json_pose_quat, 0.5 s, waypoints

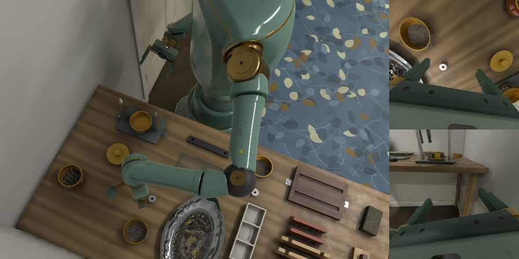R 291 -110 768, 63 76 -13, 76 -59 26, 110. L 448 429 906, 9 1 -100, 14 -99 0, 110. Base. Camera 388 727 2083, -14 -37 -92, -97 23 6
{"right": {"position": [0.291, -0.110, 0.768], "rotation": [0.198, -0.630, -0.408, -0.630], "gripper": 0.110}, "left": {"position": [0.448, 0.429, 0.906], "rotation": [0.001, -0.997, -0.068, -0.048], "gripper": 0.110}, "base": [0.000, 0.000, 0.000]}

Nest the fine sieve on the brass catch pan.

{"right": {"rotation": [0.199, -0.631, -0.408, -0.629]}, "left": {"position": [0.473, 0.539, 0.894], "rotation": [0.003, -0.995, -0.076, -0.071]}}
